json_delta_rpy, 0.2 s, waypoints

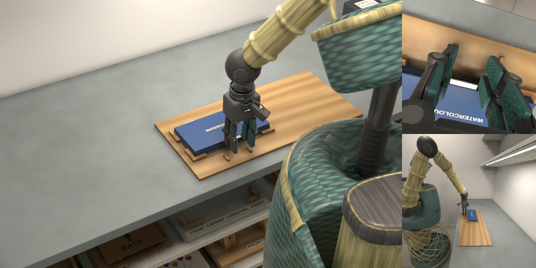R 499 93 808, 1 0 -100, -26 96 -1, 40. Camera -638 466 1827, 75 -18 -64, -23 -97 -1

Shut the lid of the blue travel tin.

{"arm": {"position": {"x": -0.2, "y": 0.8, "z": -2.1}, "rotation": {"roll": 0.0, "pitch": 0.1, "yaw": 0.1}, "grip": 0.32}}
